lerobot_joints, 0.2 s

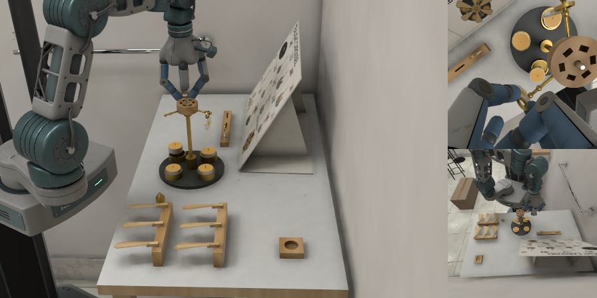R joints 17 -100 18 86 0 77 -135, 265 350 185, 0 0 -100, -78 -62 0, 13, tips 0 -16 157, -23 0 98, 0 16 158, -51 0 158. Torso joints 577. Base. Camera 1058 -693 803, -47 72 -52, 85 53 -3
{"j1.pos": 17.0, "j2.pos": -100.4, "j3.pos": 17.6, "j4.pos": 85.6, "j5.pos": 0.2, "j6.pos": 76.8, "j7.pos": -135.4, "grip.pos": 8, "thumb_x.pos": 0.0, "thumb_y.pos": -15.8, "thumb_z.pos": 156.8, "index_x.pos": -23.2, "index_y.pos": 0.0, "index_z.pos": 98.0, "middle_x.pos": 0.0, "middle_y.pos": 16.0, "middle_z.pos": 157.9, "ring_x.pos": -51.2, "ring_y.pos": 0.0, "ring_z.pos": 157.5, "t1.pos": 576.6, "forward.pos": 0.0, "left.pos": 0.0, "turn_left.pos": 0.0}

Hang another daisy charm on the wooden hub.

{"j1.pos": 17.6, "j2.pos": -99.8, "j3.pos": 17.2, "j4.pos": 85.8, "j5.pos": 0.2, "j6.pos": 77.0, "j7.pos": -135.7, "grip.pos": 0, "thumb_x.pos": 0.0, "thumb_y.pos": -10.1, "thumb_z.pos": 154.5, "index_x.pos": -23.1, "index_y.pos": 0.0, "index_z.pos": 98.0, "middle_x.pos": 0.0, "middle_y.pos": 5.4, "middle_z.pos": 152.9, "ring_x.pos": -51.6, "ring_y.pos": 0.0, "ring_z.pos": 157.6, "t1.pos": 576.6, "forward.pos": 0.1, "left.pos": 0.0, "turn_left.pos": 0.0}
